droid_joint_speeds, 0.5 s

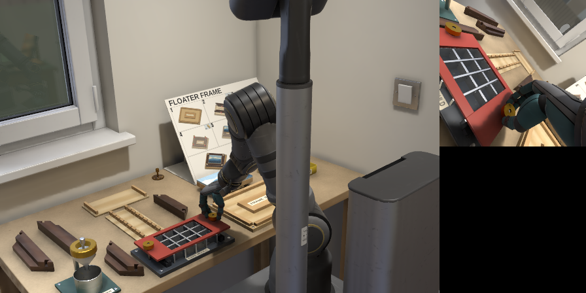R joints -57 20 -80 135 85 36 -100, 425 -56 60, 0 0 -100, 98 21 0, 19, tips 9 23 104, 19 54 105, 3 54 105. Torso joints 522. Base. Camera -563 708 749, 72 -58 -36, -64 -77 -4

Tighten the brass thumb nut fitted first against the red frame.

[-0.47, 1.33, -0.19, -0.11, -0.67, 0.23, 2.90, 0.95, 0.005, -0.002, 0.002, -0.001, -0.004, -0.001, 0.000, 0.000, 0.000, -0.001, 0.000, 0.000, 0.000]
